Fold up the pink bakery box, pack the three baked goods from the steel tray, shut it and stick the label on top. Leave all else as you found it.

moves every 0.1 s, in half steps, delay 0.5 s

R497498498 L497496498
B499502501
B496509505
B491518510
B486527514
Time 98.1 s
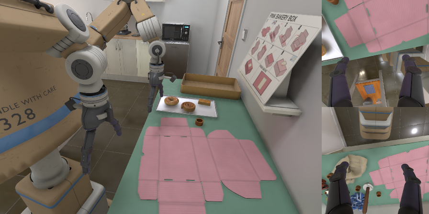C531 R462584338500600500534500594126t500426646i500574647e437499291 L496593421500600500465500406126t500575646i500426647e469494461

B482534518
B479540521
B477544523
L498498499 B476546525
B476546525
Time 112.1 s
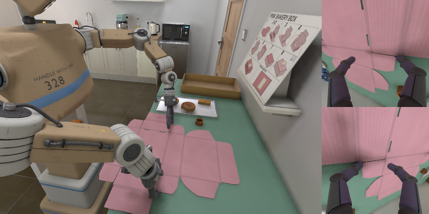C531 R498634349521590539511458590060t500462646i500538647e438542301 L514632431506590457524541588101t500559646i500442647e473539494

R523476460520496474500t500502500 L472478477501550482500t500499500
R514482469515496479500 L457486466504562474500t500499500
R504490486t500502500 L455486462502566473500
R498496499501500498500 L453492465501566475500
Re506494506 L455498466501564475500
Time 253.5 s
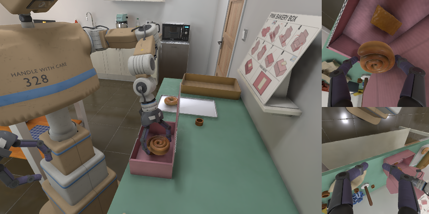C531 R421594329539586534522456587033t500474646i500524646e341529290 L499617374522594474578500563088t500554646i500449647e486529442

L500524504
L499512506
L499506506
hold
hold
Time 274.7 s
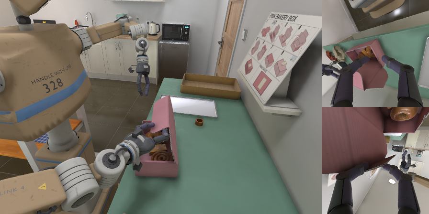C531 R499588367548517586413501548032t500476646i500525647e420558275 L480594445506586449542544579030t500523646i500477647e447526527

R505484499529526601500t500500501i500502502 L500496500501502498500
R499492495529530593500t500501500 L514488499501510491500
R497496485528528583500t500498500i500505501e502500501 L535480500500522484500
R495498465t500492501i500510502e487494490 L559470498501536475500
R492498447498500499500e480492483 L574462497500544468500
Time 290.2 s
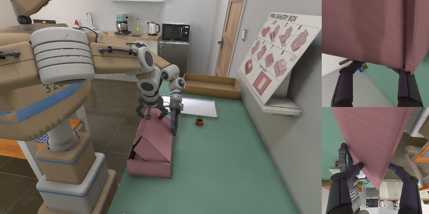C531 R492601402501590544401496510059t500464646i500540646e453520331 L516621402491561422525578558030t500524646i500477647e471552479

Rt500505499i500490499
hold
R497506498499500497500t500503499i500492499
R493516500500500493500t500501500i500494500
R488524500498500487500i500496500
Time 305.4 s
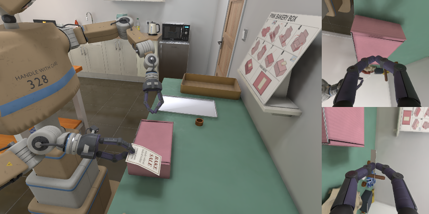C531 R477597347595529509529404497000t500494646i500506646e396576287 L493605420508579439599500514000t500507645i500493646e451526501

R498498515 L501498498
R503500534 L504500493i500503498
R507500562e528556567 L511502485
R511500588501500503500e521582603 L517504480i500503499
R514502603e509594631 L520504477i500503499
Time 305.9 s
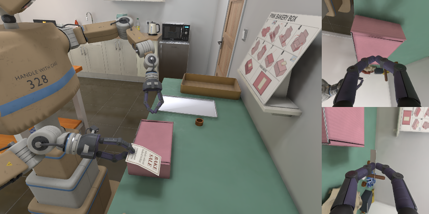C531 R477597347595529509529404497000t500494646i500506646e396576287 L493605419508579439599500514000t500507645i500493646e451526501

R514502603e496582641 L519502476
R513502600499502502500e487568641 L520502474
R513502593e480548630 L520504474
R512506582501500503500e479532611 L518504478
R511512564501500505500e483518580 L512502484
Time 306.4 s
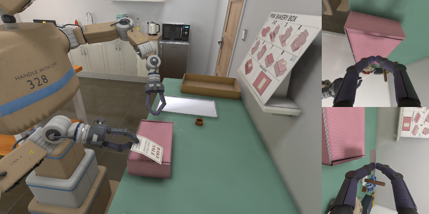C531 R480598361595530510531405497000t500494646i500506647e400587300 L496606416508579439599500514000t500507645i500493646e453527497

R509514547501500505500e491508555 L505500487
R505512531 L501498494
R500506516
hold
hold
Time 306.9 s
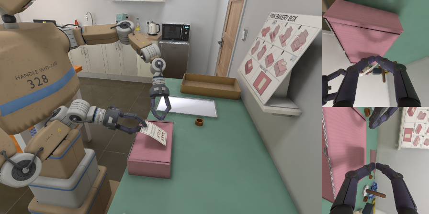C531 R484601385594533509533406497000t500494646i500506647e397603335 L502607410508579439599500514000t500507645i500493646e455530488

hold
R498498499
R498498499502500501500
L497496498
hold
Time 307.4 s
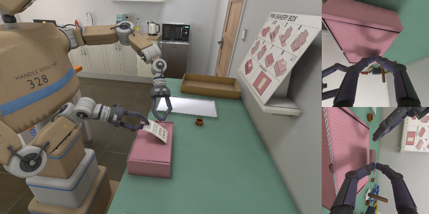C531 R486603391593535509535406496000t500494646i500506647e395604343 L503608409508579439599500514000t500507645i500493646e455531486

hold
R497498498 L498498496
R497512498500498500500 L501500487t500497499
R497524498499498502500 L504502474500498500500
R496524495500498512500 L505502464
R495518497501498522500 L502504457
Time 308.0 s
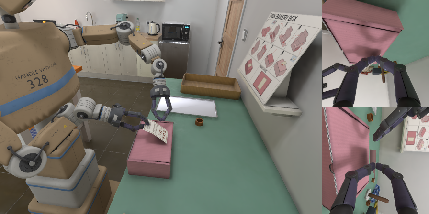C531 R486603391593535509536407496000t500494646i500506647e395604343 L503608409508579439599500514000t500507645i500493646e455531486

R496512500503500527500 L499510455
R495510501503500530500 L496514456
R495506501503500527500 L494516459
R496502500502500524500 L493518464t500498499
R497498501501500514500 L493522473
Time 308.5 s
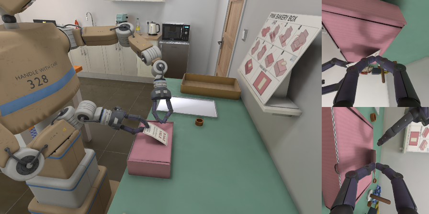C531 R486608390592538510539408496000t500494646i500506647e394605341 L504608404509579439599500515000t500507645i500493646e455532481

R497498501 L492524482
L493522491
L495518497
L496512500
L495510501t500496499i500506498
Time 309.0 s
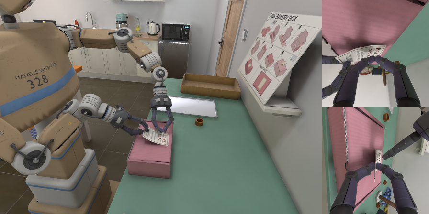C531 R485612390581558511559419494000t500494646i500506647e400602345 L504613393509579439599500515000t500507645i500493646e455537471

Lt500491497i500513495
Lt500489496i500516493
hold
hold
R498492499t500508496i500489495 Li500516492
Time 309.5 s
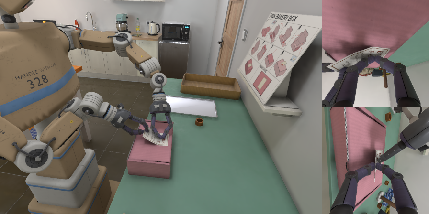C531 R485612390579560511561421494000t500494646i500506647e400602346 L503618391509579439599500515000t500506645i500493646e454541468

R500488500t500503499i500496499
Rt500499500i500501500 Lt500489495i500517492
R496492500t500497500i500503500 Lt500489496
R493494500t500495500i500505500
R490496501t500488500i500512500 L493510500
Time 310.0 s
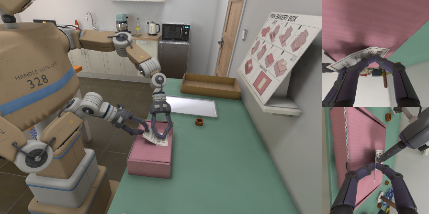C531 R485612390579560512561421494000t500494646i500506647e400602346 L503618391509578439599500515000t500505645i500494646e454541468

R486496501t500489499i500510500 L493510500502500501500
R479494504t500492498e521488484
R471492511502498501500t500496498e550468458
R465498505t500499498e577442432
R462500494t500501499e599408414
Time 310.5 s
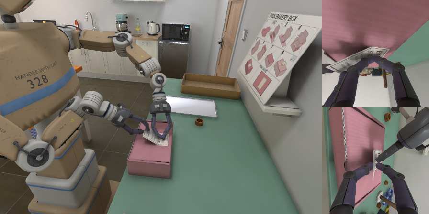C531 R485611390579560511561421494006t500487647i500510647e402601346 L503618391510578439599500515000t500504645i500493646e454541468

R462502482t500503499e591394428
R472500481498502503500t500504500e553430461 Li500518492
Re514478488
Rt500503501
hold
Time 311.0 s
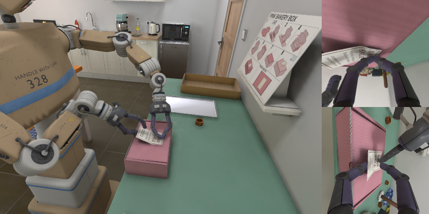C531 R480611392580559512560420494026t500476645i500518647e411595338 L503618391509578439599500515000t500504645i500493646e454541468

hold
Rt500501500
R493496500
hold
hold
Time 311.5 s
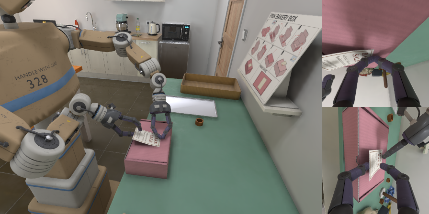C531 R476611389579560511561421494021t500480646i500518647e424579328 L503618391509578439599500515000t500503645i500493646e454541468

hold
L495504501502504501500
Rt500499500 L495500501502508501500
L495496501
L495490501
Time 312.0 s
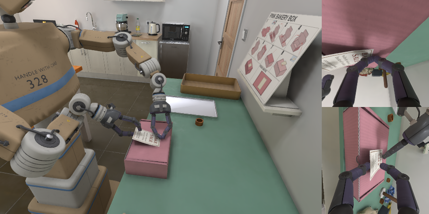C531 R476611389579560511561421494020t500481646i500518647e425578328 L503618391509578439599500515000t500503645i500493646e454541468

R497496501 L495484501t500490495
R499496502500502500500 L494480503
R503494502500504500500 L492482502
R507492504500504500500e488518505 L492486502
R509494505500504500500e484524504 L492490502500502500500
R511496504501506498500e484522507 L492492502
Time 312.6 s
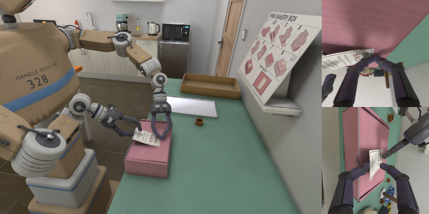C531 R476611389579560511561421494021t500481646i500518647e425578328 L503617391507579439599500511000t500504646i500493647e454541467

R510494503 Lt500492496i500514494
R505494503500504500500 L495496501t500498499i500506498
Lt500499499i500505498
hold
hold
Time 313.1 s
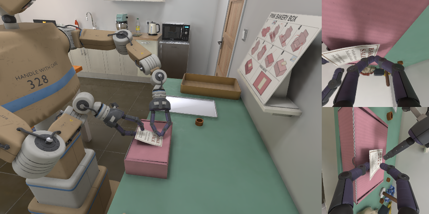C531 R479611390579561509561421492021t500480646i500518647e423581329 L502614391507579439599500511000t500504646i500493647e454538469

hold
R496498500t500501500 L496504500
R497498501 L494512499
R497500501e482520494 L491516499
L490516501
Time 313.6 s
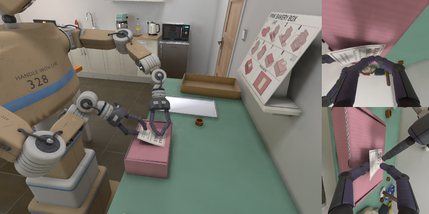C531 R481611390579561507561421490021t500480646i500518647e422582331 L501614391506579439599500511000t500506646i500493647e455537469

L492516502t500498498
L495514501
L496516502t500496498i500507497
Rt500499500 L496518502t500491496i500513494
R493496500 Lt500489495i500516492
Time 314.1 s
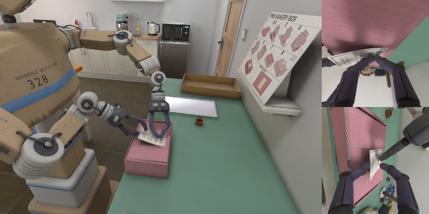C531 R482611390579561507561421490020t500481646i500518647e421584330 L501616391506579439599500510000t500506646i500493647e454539469

R490498501
R487498502t500501500 Lt500490496i500516493
R485498503 L494516503t500490496
R482498503t500502499
R482496503e509486489
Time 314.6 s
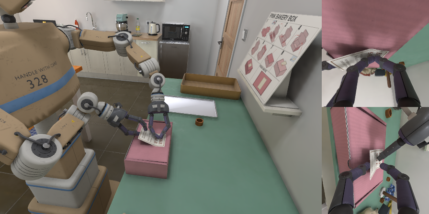C531 R482611390579561507561421490021t500480646i500518647e420584330 L500618391507578438599500510000t500505645i500493646e454541469

R483496502e503492490
R486494501t500501498 Lt500490496i500518492
Rt500501499
hold
hold
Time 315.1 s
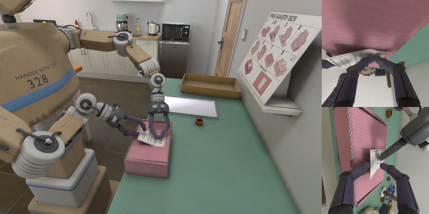C531 R480612390580560506560421490022t500480647i500518647e422582329 L500618391507578438599500510000t500504644i500493646e454541469

hold
R500498500
hold
hold
R498498499
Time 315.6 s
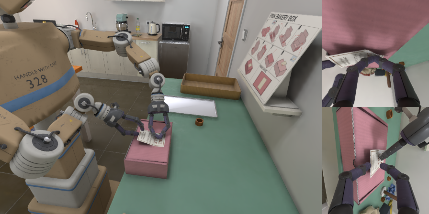C531 R478612390579560507561421490020t500482646i500518647e423580328 L500618391507578438599500510000t500504645i500493646e454541469

hold
hold
hold
Re493506484
Re487508474
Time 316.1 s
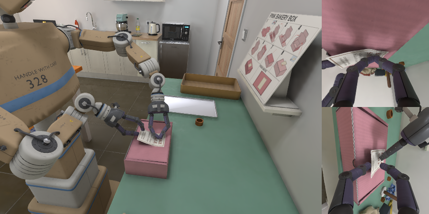C531 R479612390579561507561421490020t500482646i500518647e423581328 L500618391507578438599500510000t500504645i500493646e454541469

Re485510475
Re484512479
hold
R496498502e485514486
Re485514486
hold
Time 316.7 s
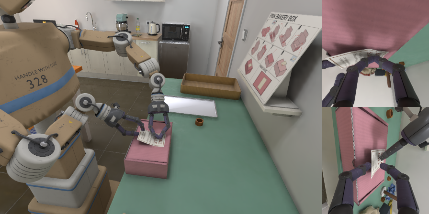C531 R479612390579561506561421490020t500482646i500518647e422581325 L500618391507578438599500510000t500504645i500493646e454541469

R497496501500498500500e487514495
R495498501e489512496
R488498500e495506497
R481498501e499500497
R478496498
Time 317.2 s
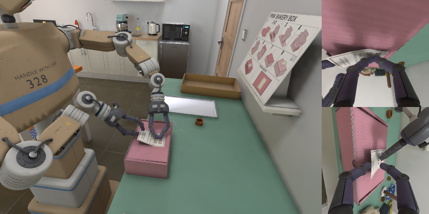C531 R479612390579560506561421490020t500482646i500518647e419583321 L500618391507578438599500510000t500504645i500493646e454541469

R483496497494494499500
R491496495486484496500 L494514503
R497496494476472493500 L494510503
R499494490468458491500 L495508501
R500492488462452489500
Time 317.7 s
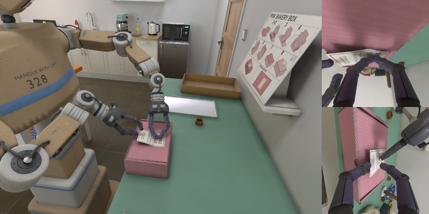C531 R477612390579560507561421490020t500482646i500518647e418584320 L500618391507578438599500510000t500504645i500493646e454541469

R499492486460450488500
R501492487460450488500
R503492488459448487500
R505494487459450487500e461538514
R508494486459450487500e492510509 L494508503
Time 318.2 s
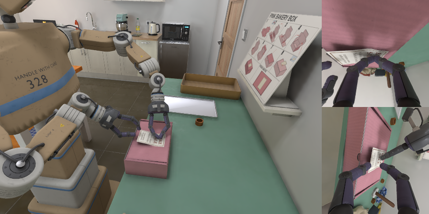C531 R475611389580559513557419514020t500482646i500518647e416583315 L500618391507578438599500510000t500504645i500493646e454541469

R511498490459452490500
R511500493458450489500
R514500496458450489500
R515502497459450490500
R521504500459450490500
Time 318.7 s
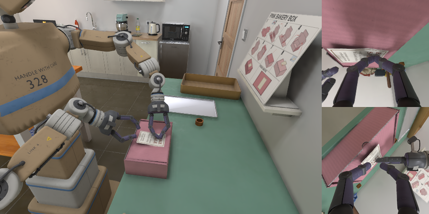C531 R476609386576558528530429564020t500482646i500518647e404593312 L500618391507578438599500511000t500504645i500493646e454541469

R522506502459450490500
R524506503459452490500
R524504503460452488500
R522502502464456490500
R516502500472466493500
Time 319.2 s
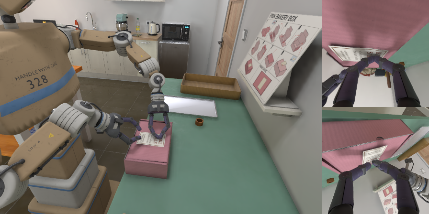C531 R479610384567563538489458590020t500482646i500518647e410586310 L500618391507578438599500511000t500504645i500493646e455540469

R509500501484480495500
hold
hold
R499498502i500498500
R502500501t500504501i500494500
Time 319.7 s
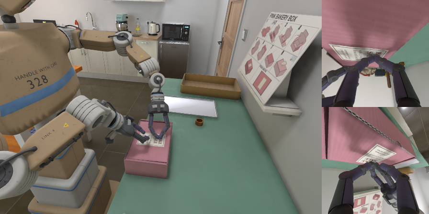C531 R485612384556572541447493584020t500482646i500518647e420576311 L500618391507578438599500511000t500504645i500493646e455540469

R504504500
R509506501t500505500i500494500
R513510501t500506500i500494500
R513514501t500506500i500494500
R512516500t500506500i500494500
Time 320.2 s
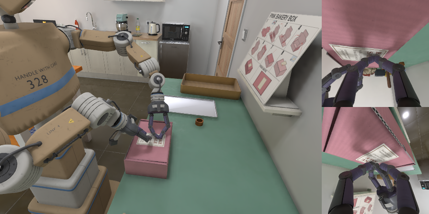C531 R487613384553574541439500580020t500482646i500518647e422574311 L500618391507578438599500511000t500504645i500493646e455540469

R507516500t500502499i500498499
R503514502t500505498i500493497 L495510501
R495508504t500509496i500487494 L496510502502498501500
R487504506t500512495i500483492
R475504511 L499510502
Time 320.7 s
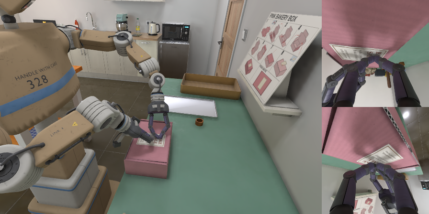C531 R490615384553574541440500580003t500490647i500509647e421574312 L500618391507578438599500511000t500504645i500493646e455540469

R468504516 L502510501
R462506517 L504510500
R462504517t500510495i500485493 L506508501i500518492
R465504516t500508496i500489495 L506508501
R472502512t500509496i500487494 L506508501
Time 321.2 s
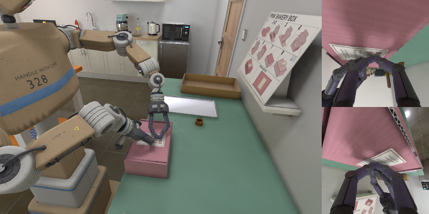C531 R490618385554574541440500580000t500493646i500505646e421576313 L500618391507578438599500511000t500504645i500493646e455540469

R482496508t500507497i500490495 L506502501
R488490505t500502499i500496498 L503496502
R496476500i500497499 L499480502
R495466497i500497498 L494468503
R495472497 L492470502
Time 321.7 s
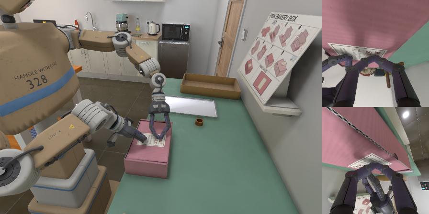C531 R482618389554574541440500580000t500494646i500505646e419578313 L501618390507578438599500511000t500504645i500493646e454541468

hold
R497496501
hold
hold
Rt500502499
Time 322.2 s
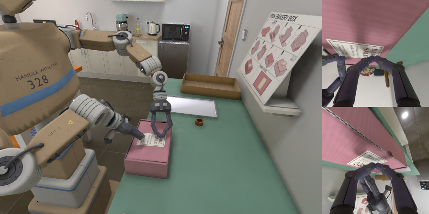C531 R480615389553574541440500580000t500493646i500506646e420577313 L503615390507579439599500511000t500504645i500493647e454539468

R496496502 Lt500495498i500509496
L495498504t500498499i500505498
Lt500498499
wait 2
R497484501t500499499i500499499 L496484502t500501499i500502498
R497470498t500488500i500511501 L494472506t500513500i500490500
R488458477497504501500t500477501i500524502e517456482 L488464525t500525501i500477501
